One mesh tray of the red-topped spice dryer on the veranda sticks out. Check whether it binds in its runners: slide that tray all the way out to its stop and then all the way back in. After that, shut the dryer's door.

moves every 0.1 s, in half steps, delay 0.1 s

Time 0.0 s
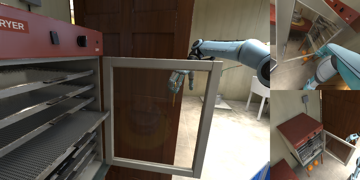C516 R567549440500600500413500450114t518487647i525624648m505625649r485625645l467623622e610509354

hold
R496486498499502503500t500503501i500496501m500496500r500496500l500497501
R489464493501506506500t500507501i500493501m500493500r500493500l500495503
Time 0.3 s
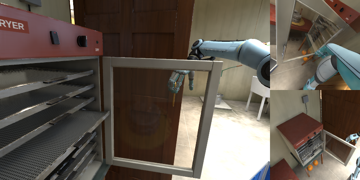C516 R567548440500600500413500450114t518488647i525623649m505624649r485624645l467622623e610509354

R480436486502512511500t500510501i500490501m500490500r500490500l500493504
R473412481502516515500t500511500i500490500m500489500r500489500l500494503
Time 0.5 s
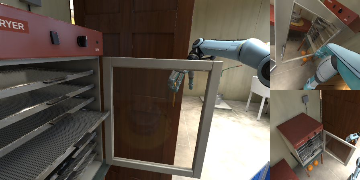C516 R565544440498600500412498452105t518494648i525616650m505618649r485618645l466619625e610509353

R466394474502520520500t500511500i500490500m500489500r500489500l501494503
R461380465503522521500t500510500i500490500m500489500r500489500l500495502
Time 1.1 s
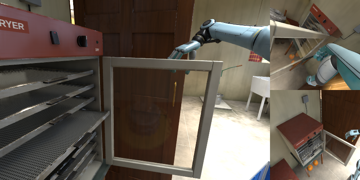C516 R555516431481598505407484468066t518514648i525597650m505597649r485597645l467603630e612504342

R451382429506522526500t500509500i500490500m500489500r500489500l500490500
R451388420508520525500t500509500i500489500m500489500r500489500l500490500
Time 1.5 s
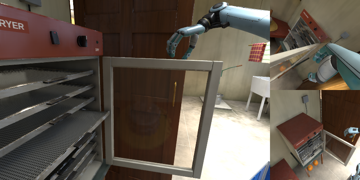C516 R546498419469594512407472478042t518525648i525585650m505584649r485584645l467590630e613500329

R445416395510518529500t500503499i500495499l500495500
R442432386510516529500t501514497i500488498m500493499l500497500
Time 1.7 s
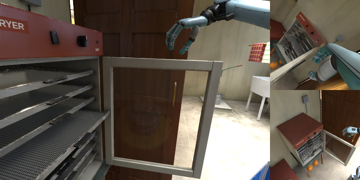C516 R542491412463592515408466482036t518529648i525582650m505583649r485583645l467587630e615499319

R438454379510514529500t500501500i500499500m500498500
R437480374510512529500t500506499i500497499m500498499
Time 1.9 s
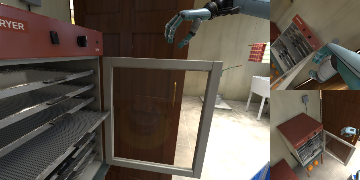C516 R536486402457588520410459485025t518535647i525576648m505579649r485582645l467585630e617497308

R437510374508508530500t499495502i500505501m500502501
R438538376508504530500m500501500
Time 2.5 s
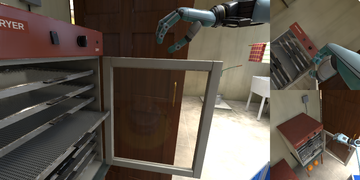C516 R521495375438574525422439485033t518530648i525581649m505581649r485582645l467585630e632500279

R447618422496492525500
R447622429495490526500
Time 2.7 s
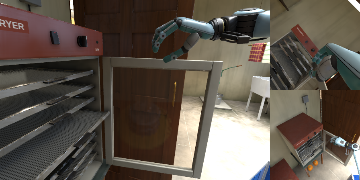C516 R516504368432569523427434484033t518530648i525581649m505581649r485582645l467585630e637501275

R448624435493490527500
R445626442490488527500
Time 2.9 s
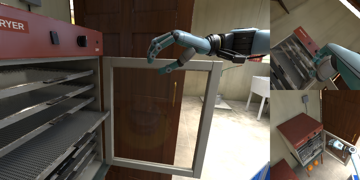C516 R512513363426564520433428483033t518530648i525581649m505581649r485582645l467585630e640502274

R443628447490488527500
R440630454488488528500
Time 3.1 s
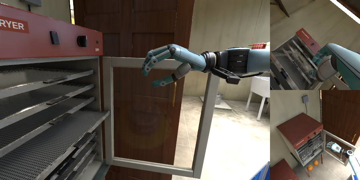C516 R507523358421559516439423483033t518530648i525581649m505581649r485582645l467585630e641502276

R436630459488488528500
R433628465487486529500e441478586
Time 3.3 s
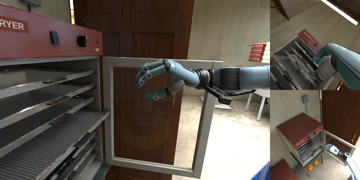C516 R502533354416553511445418484033t518530648i525581649m505581649r485582645l467585630e639502280

R429626470485486530500
R425626475483486531500
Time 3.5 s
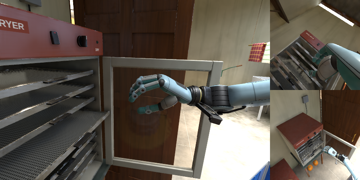C516 R496543351412547506453413485033t518530648i525581649m505581649r485582645l467585630e634500288

R418622479482486532500
R414620484482488532500
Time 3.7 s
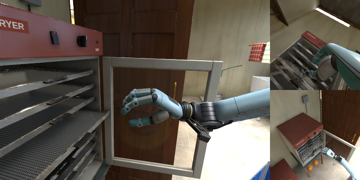C516 R490552349408540501461409487033t518530648i525581649m505581649r485582645l467585630e624499297

R411610490482488532500
R412598496483490533500
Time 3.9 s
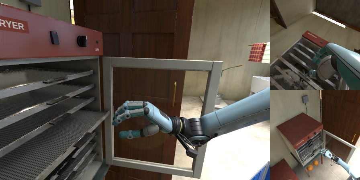C516 R483561348405532496469405491033t518530648i525581649m505581649r485582645l467585630e611500308

R419578501483492531500
R430554504487496529500
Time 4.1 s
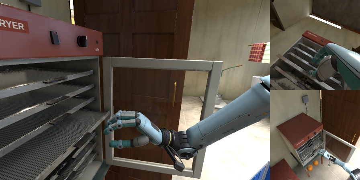C516 R476568347403523493477403495033t518530648i525581649m505581649r485582645l467585630e598503316

R451530503492498521500
R472516503
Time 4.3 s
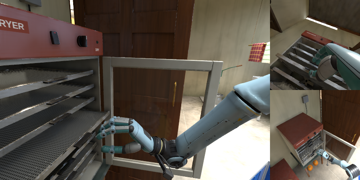C516 R471570348402516492484401498033t518530648i525581649m505581649r485582645l467585630e589506321

hold
hold
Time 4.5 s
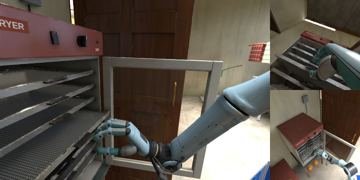C516 R470571348401514491486401498033t518530648i525581649m505581649r485582645l467585630e586507322

hold
hold
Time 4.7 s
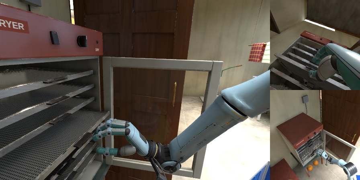C516 R469571348401514491486401498033t518530648i525581649m505581649r485582645l467585630e586507322

R484498505t500503500i500497500m500498500r500498500l500498500
R466498509t500506500i500494500m500496500r500495500l500495500
R450500513t500506500m500496500r500495500l500495500
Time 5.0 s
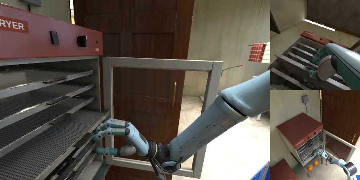C516 R468571348401514491486401498031t518531648i525579649m505580649r485581645l467584630e585508323

R445500514t500505500i500494500m500496500r500495500l500495500
R452500512t500505500i500494500m500496500r500495500l500495500
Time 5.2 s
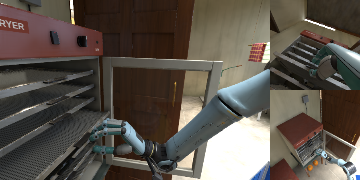C516 R464571349401514491486401498023t518535648i525575649m505577649r485577645l467580630e582509324

R459498510t500505500i500494500m500496500r500495500l500495500
R472500507t500505500i500494500m500495500r500495500l500495500
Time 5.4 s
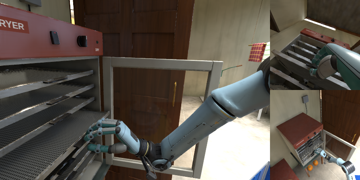C516 R460571350401514491486401498017t518538648i525572650m505575649r485574645l467577630e580510325

R480498505t500505500i500494500m500495501r500495500l500495500
Rt500505500i500494500m500495501r500495500l501495500
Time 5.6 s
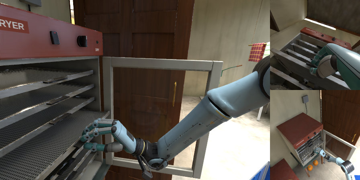C516 R458571351401514491486401498011t518541648i525568650m505572649r485571645l467574630e578510325

Rt500505500i500493500m500495500r500495500l501495500
Rt500505500i500499499m500494499r500495500l500495500
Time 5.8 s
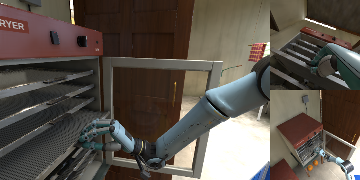C516 R457571351401514491486401498006t518544648i525566650m505569650r485568645l467571630e578510325

Rt499500500m500494500r500495500l500495500
Rm500495499r500495500l500495500
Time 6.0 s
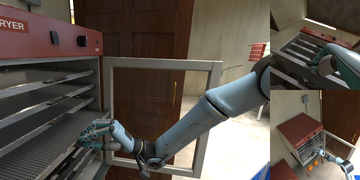C516 R457571351401514491486401498003t518545649i525565650m505566649r485565645l467568630e578510325

Rt501514495i499488497m500497498r500498499l500494500
Rt503528489i499481495m500495496r501496498l500495500
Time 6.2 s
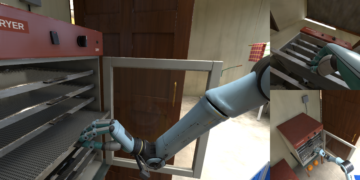C516 R457571351401514491486401498003t518544649i525566649m505564650r485564645l467565630e578510325

Rt505538482i498477491m501492495r501494497
Rr501495498
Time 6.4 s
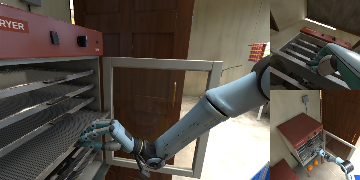C516 R457571351401514491486401498000t518546648i526563650m505564649r485564645l467561630e578510325

Ri496477490m501492496l500499500
R503502498
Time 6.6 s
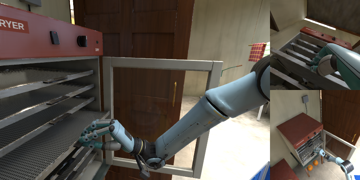C516 R457571351401514491487401498000t519546648i528563650m505564648r485563645l467560630e578510326

R521502492
R543502486
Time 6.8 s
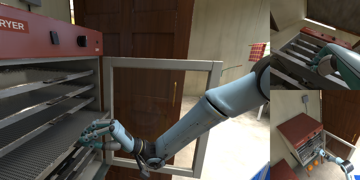C516 R457571351401513491487401498000t519546648i528563650m505564648r485563645l467560630e578510325

R573502478
R598502473499500498500
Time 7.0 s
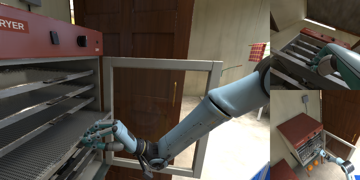C516 R462571350401513491487401498000t519546648i528563650m505564648r486563645l467560630e581509324

R620502467
R633502461e584470462
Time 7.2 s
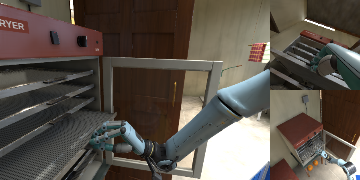C516 R471571347401513491487401499000t519546648i528563650m505564648r486563645l467560630e587507322

R641502459i495476489
R641502459
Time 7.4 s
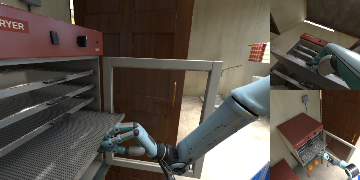C516 R482571345401514492487401499000t519546648i527563650m505564648r485563645l467560630e594505319

R633502461e597488445
R621502466e598500438
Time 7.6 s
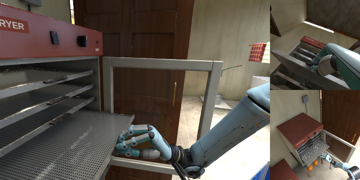C516 R493571341401514492487401499000t519546648i525563650m505564649r485563645l467560630e602503315

R602502472e589508438
R582502477e576512444
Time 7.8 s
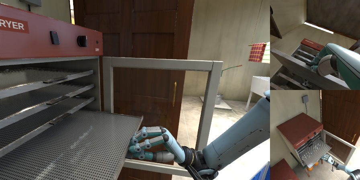C516 R502571339401513491487401499000t518546648i525563650m505564648r485563645l467560630e609504310

R554502485e552510458
hold
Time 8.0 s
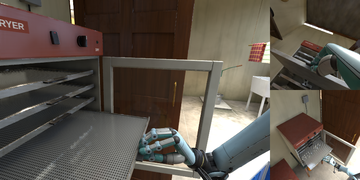C516 R507571338401513491487401499000t518546648i525563650m505564648r485563645l467560630e614504306

hold
hold
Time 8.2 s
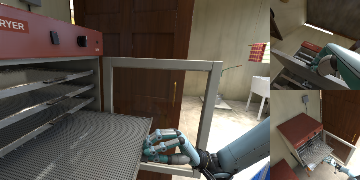C516 R508571337401513491487401499000t518546648i525563650m505564649r485563645l467560630e615505305

hold
hold
R502502499t505536483m500493497
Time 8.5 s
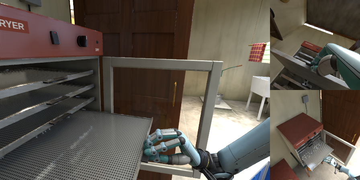C516 R509571337401514491487401499000t518546648i525563650m505564649r485563645l467560630e616505305

R506502499e509504492
R510502497e515508486
R514502496e519510482
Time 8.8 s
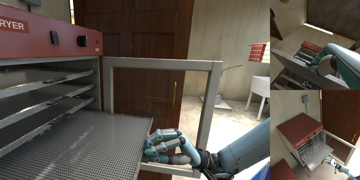C516 R509571337401514491486401499000t518546648i525563650m505564649r485563645l467560630e617505304

R516502495e521510481
R516502495e521510481
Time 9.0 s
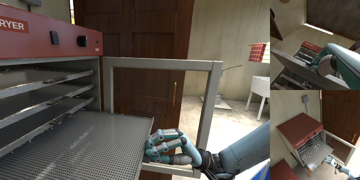C516 R510571337401513491487401499000t518547648i525563650m505564649r485563645l467560630e618506303

R500500500500500500500t505535483i497474488e498500501
hold
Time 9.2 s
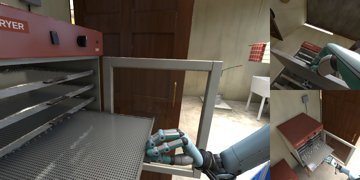C516 R510571337401513491487401499000t518547648i525563651m505564649r485564645l467560630e619507302

hold
hold
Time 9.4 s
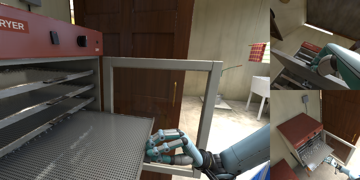C516 R510571337401513491487401499000t519547648i526563650m505564649r485563645l467560630e618506303

hold
hold
R475502505e495510503
